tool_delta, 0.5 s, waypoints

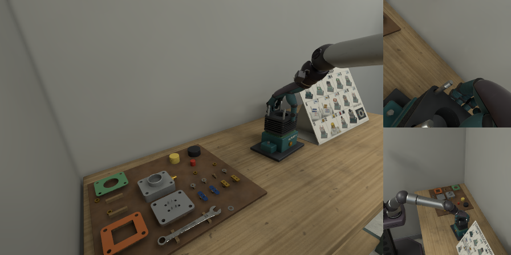R 325 273 679, 3 100 1, -62 1 78, 77, tips 19 3 125, 20 95 126, 3 94 126, -13 93 121, -29 93 108. Base. Camera 417, -3 40 92, 100 9 0

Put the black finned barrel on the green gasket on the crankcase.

R501498511501501500486t500515499i500491501m501495500r500497500l501501500 B500500500
